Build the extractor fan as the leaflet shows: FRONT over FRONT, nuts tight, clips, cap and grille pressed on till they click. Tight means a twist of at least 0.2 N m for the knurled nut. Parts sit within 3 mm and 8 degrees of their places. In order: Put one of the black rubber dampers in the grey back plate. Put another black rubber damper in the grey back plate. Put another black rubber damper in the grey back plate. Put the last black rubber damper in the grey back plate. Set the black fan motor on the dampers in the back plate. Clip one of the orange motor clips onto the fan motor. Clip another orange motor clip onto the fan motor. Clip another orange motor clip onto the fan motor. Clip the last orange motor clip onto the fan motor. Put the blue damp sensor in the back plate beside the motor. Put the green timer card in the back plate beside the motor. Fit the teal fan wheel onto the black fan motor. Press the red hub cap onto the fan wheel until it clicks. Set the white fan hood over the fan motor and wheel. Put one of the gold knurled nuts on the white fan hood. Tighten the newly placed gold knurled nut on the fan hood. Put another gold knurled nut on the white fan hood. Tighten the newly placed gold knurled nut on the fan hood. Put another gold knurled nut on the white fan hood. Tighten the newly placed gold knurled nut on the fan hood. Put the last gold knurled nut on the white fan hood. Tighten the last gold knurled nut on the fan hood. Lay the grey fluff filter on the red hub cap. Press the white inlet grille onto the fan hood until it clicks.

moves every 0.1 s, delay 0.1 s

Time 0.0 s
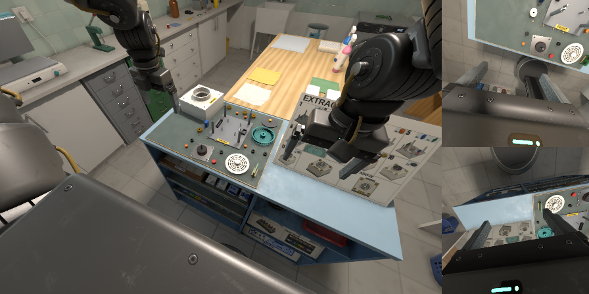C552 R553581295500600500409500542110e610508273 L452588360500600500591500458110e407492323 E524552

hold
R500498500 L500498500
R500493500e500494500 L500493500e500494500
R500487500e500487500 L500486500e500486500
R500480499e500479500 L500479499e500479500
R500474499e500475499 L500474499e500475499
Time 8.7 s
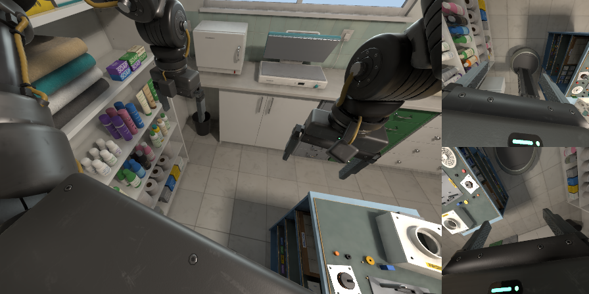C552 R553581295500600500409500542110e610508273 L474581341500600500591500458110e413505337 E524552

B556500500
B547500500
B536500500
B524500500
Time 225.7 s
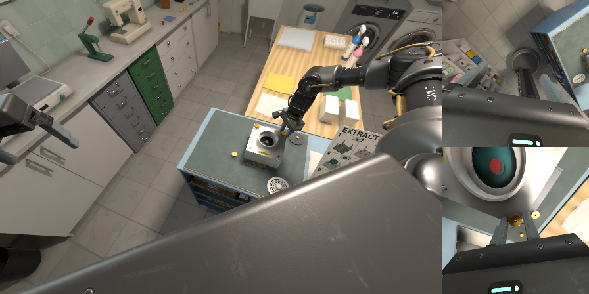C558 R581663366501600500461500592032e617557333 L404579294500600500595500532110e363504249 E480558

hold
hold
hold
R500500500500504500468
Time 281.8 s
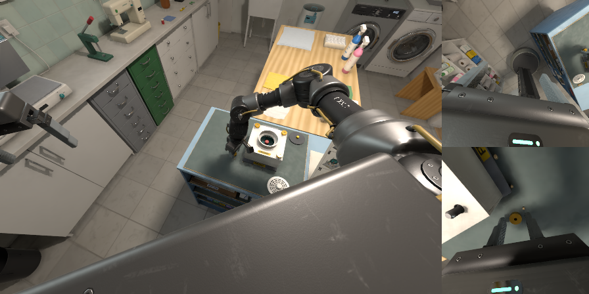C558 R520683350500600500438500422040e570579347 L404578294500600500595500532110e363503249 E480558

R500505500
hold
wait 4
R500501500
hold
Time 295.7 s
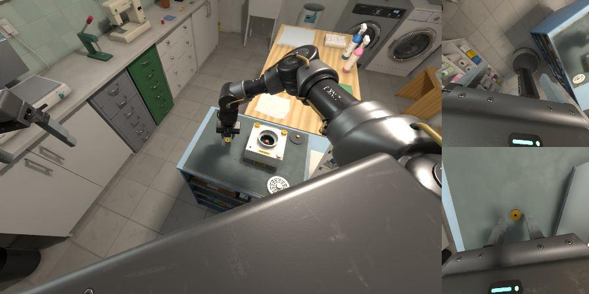C558 R511676371502599511600499491040e557569350 L404577294500600500595500532110e363503248 E480558

R500505499491499501500
R501503500
R501502500499500500500
hold
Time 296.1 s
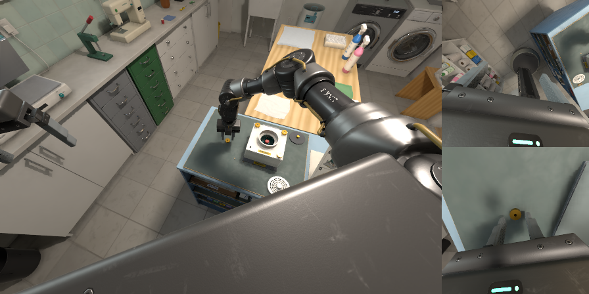C558 R511678370500600500600500493040e555571350 L404577294500600500595500532110e363503248 E480558

hold
hold
hold
R500504500
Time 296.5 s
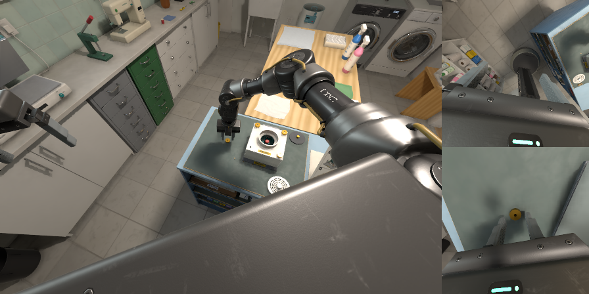C558 R512678370500600500600500493040e556571350 L404577294500600500595500532110e363503248 E480558

R500508501
R500511500
R499511500
R500511499
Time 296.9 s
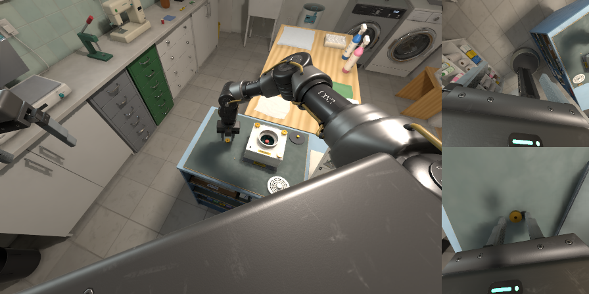C558 R511681370500600500600500493040e554573349 L404577294500600500595500532110e363503248 E480558

R500509500
hold
hold
hold
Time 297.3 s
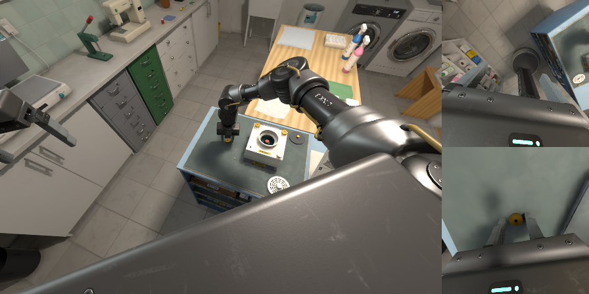C558 R511684371500600500600500493040e553575349 L404577294500600500595500532110e363503248 E480558

R500500500500500501460
hold
hold
hold
hold
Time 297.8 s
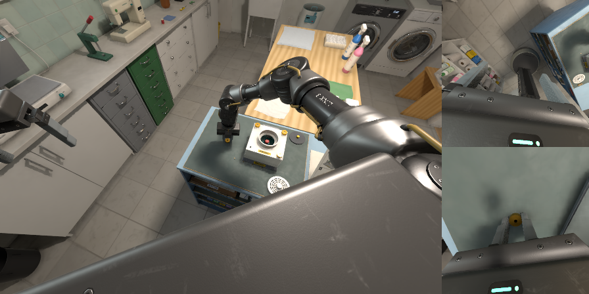C558 R511684371499600500600501493025e554575349 L404577294500600500595500532110e363503248 E480558

hold
R501499499
R501493499
R501485499500499500500
R505474496500495500500
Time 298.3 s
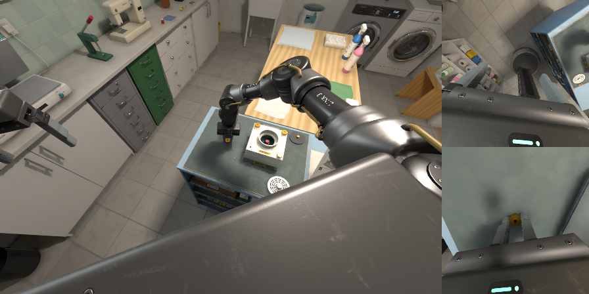C558 R512682370499600500600501493024e554575349 L404577294500600500595500532110e363503248 E480558

R510465490500490500500
R519456483500484499500
R525452477500478500500
R534456471500471500500e539459502
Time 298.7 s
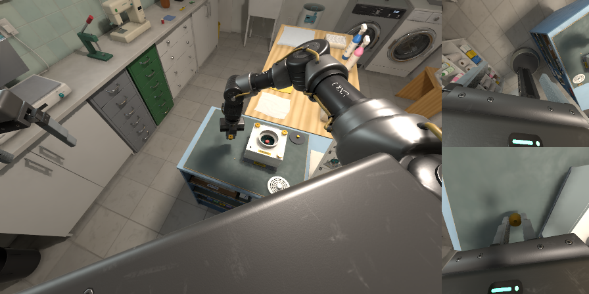C558 R516669366500600501600500508024e562565351 L404577294500600500595500532110e363503248 E480558

R539464466499466500500e542464499
R540474465499464499500
R537483467499466499500
R531491472499472499500
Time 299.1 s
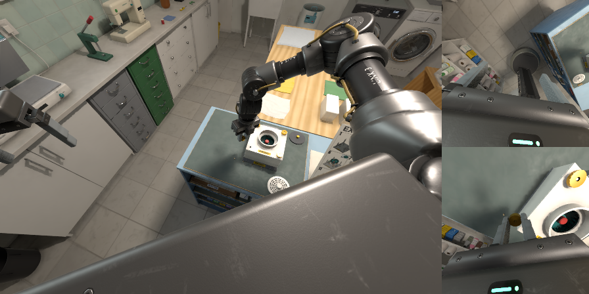C558 R529656354500600501587500548024e577552350 L404577294500600500595500532110e363503249 E480558

R525496478500478500500e525500494
R517499485500485500500e519505495
R511500490500490500500e515507496
R505500495e507505498
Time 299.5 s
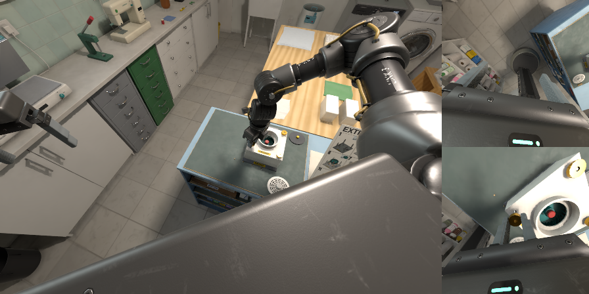C558 R538655346500600501571500570024e588551348 L404578294500600500595500532110e363503249 E480558

hold
hold
hold
hold
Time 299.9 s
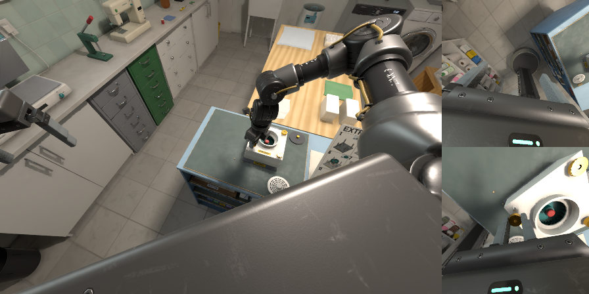C558 R539655345500600501570500572024e590552347 L404577294500600500595500532110e363503248 E480558

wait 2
R498503502
R495506505
R494507505
R496506504
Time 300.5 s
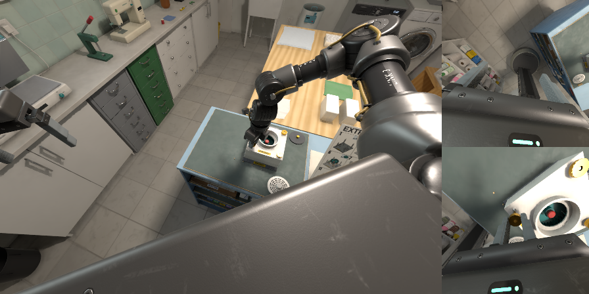C558 R538656346500600500570500572024e588552347 L404577294500600500595500532110e363503248 E480558

R498506502
R500506501
R501505499
R502504499
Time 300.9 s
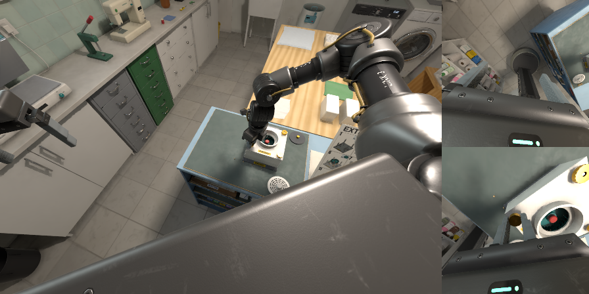C558 R537658347500600500570500572024e587554348 L404577294500600500595500532110e363503248 E480558

R501503499
hold
R500502500
R500502500
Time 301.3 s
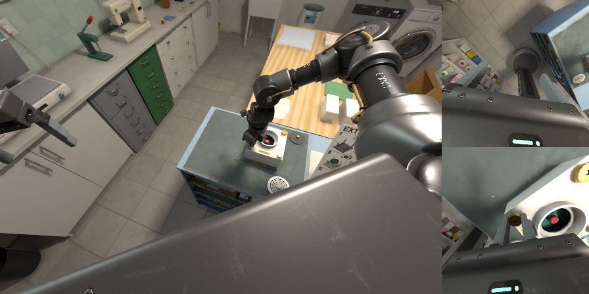C558 R537659347500600501570500572024e587555348 L404577294500600500595500532110e363503248 E480558

hold
hold
hold
R500501500
hold
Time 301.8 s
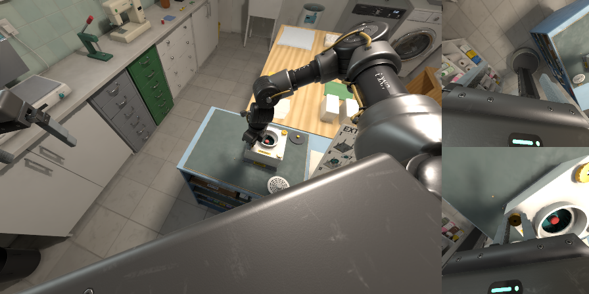C558 R537660347500600501570500572024e587556348 L404577294500600500595500532110e363503248 E480558

R500502500500503500500
R500501500500510500500
R500501500500529500500
R500501500500548500500
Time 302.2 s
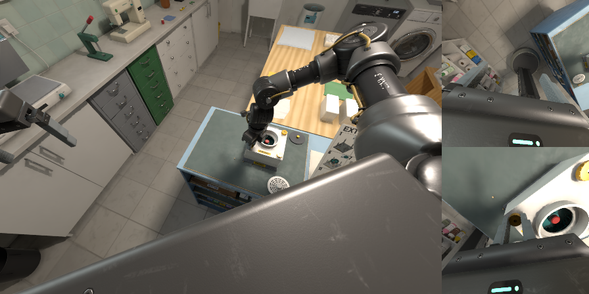C558 R537660347500600500573500568024e587556348 L404577294500600500595500532110e363503248 E480558

R501501500500560500500e503505499
R501501500500563500500
R501501500500563500500
R501501500500563500500
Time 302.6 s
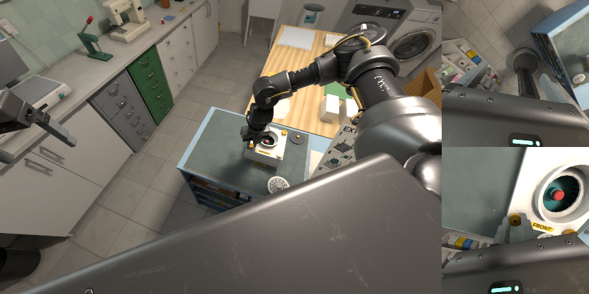C558 R537661347500600501600500507024e588558347 L404577294500600500595500532110e363503248 E480558

R501501500500564500500
R501501500500564500500e502506499
R501501500500564500500
R501501499500563500500
